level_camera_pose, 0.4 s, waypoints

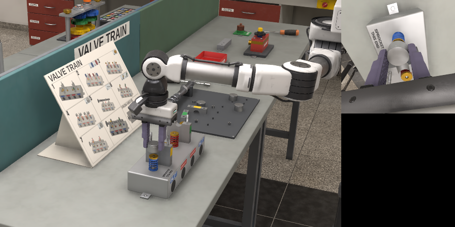R -24 675 1369, 0 100 0, -93 0 37, 32. Base. Camera 1671, 1 39 92, 100 -3 0
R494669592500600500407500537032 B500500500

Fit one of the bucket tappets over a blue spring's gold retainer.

R494671592500600501407500537000
